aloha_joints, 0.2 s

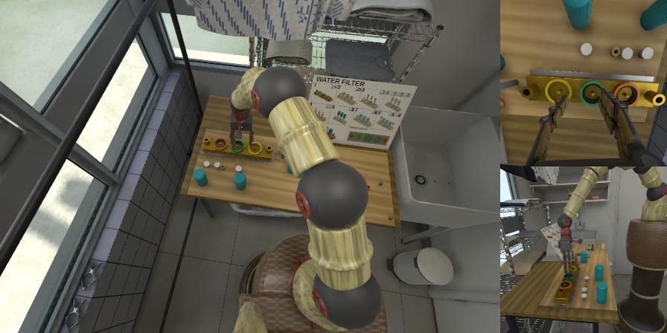R joints -23 46 31 68 0 36 23, 647 265 106, 0 0 -100, 0 100 0, 65. Torso joints 400. Base. Camera 44 201 1069, 44 2 -90, 5 -100 0
[-0.402, 0.796, 0.538, 1.180, 0.005, 0.621, 0.398, 0.49, 0.400, 0.000, 0.000, 0.000]

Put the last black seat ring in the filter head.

[-0.337, 0.727, 0.563, 1.246, 0.005, 0.602, 0.334, 0.51, 0.400, 0.000, 0.000, 0.000]
